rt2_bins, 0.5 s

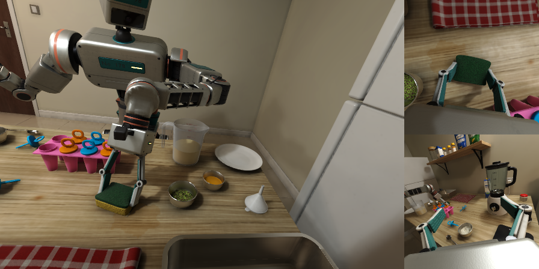R 488 -494 288, 84 54 -7, 54 -84 3, 144. L 813 154 26, 39 -14 -91, -34 -94 0, 79. Camera 1195 281 404, -89 15 -43, 9 98 15

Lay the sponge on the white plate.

0 128 128 128 128 128 128 0 128 127 128 128 128 128 119
